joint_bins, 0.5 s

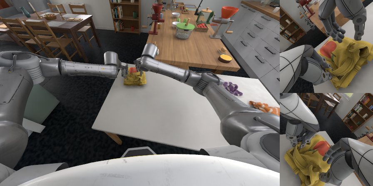R joints 57 34 -55 101 40 -78 53, 701 -56 925, -5 0 -100, 96 29 -5, 33, tips 15 26 134, 25 76 136, 6 76 135, -11 76 131. L joints 77 44 -92 101 47 -51 72, 700 62 893, -4 0 -100, -94 35 4, 0, tips 17 -43 135, 28 -57 136, 6 -47 133, -11 -51 132. Torso joints 722. Base. Camera 131 -6 1412, 60 -5 -80, -9 -100 0

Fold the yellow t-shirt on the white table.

123 126 121 137 108 127 145 83 128 128 128 128 128 128 128 128 128 128 128 128 124 131 129 134 113 126 136 0 128 128 128 128 128 128 128 128 128 128 128 128 128 128 128 128
